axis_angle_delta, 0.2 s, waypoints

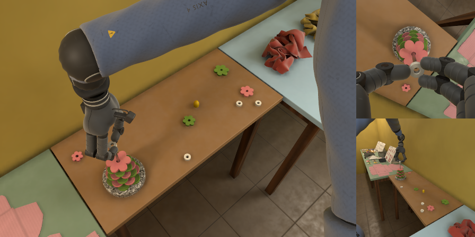R 610 -558 211, -3 8 -100, 19 98 7, 12, tips 0 -19 158, 15 16 160, -15 15 160. Base. Camera 378 -192 893, 8 -57 -82, -99 -13 0

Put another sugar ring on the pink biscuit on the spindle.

position: 0.0 0.0 -0.9; rotation: 0.99 0.09 -0.06 0.3; gripper: 0.0; thumb: 0.0 0.6 -0.3; index: 0.0 -0.8 -0.5; middle: 0.0 -0.6 -0.3
base: 0.0 0.0 0.0
